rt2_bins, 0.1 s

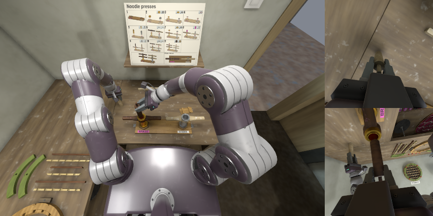R 348 133 251, -6 78 -62, -100 -7 1, 29. L 525 334 95, 16 5 -98, 30 -95 0, 29. Base. Head 0 57. Camera 12 2 759, 54 0 -84, 0 -100 0

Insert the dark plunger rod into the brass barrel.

0 128 127 125 128 128 128 203 128 128 128 128 128 128 203 128 128 128 128 128
